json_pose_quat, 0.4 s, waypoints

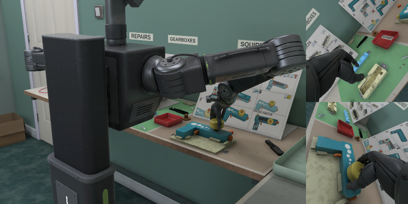R 449 -132 873, -1 -1 -100, 65 76 -2, 62, tips 13 2 105, 17 77 105, 3 77 105, -11 77 102, -23 77 91. L 401 334 937, 0 0 -100, -97 26 0, 13, tips 13 -21 104, 13 -58 105, 6 -36 62, -9 -33 55, -18 -33 50. Base. Camera -602 -738 1323, 71 64 -29, 67 -74 -1
{"right": {"position": [0.449, -0.132, 0.873], "rotation": [0.003, -0.348, -0.937, 0.009], "gripper": 0.062, "thumb": [0.013, 0.002, 0.105], "index": [0.017, 0.077, 0.105], "middle": [0.003, 0.077, 0.105], "ring": [-0.011, 0.077, 0.102], "little": [-0.023, 0.077, 0.091]}, "left": {"position": [0.401, 0.334, 0.937], "rotation": [0.000, 0.609, -0.793, -0.002], "gripper": 0.013, "thumb": [0.013, -0.021, 0.104], "index": [0.013, -0.058, 0.105], "middle": [0.006, -0.036, 0.062], "ring": [-0.009, -0.033, 0.055], "little": [-0.018, -0.033, 0.050]}, "base": [0.000, 0.000, 0.000]}

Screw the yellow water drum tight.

{"right": {"position": [0.453, -0.133, 0.875], "rotation": [0.002, -0.078, -0.997, 0.004], "gripper": 0.063, "thumb": [0.013, 0.001, 0.104], "index": [0.017, 0.076, 0.105], "middle": [0.003, 0.076, 0.105]}, "left": {"middle": [0.005, -0.036, 0.062], "ring": [-0.009, -0.034, 0.055]}}
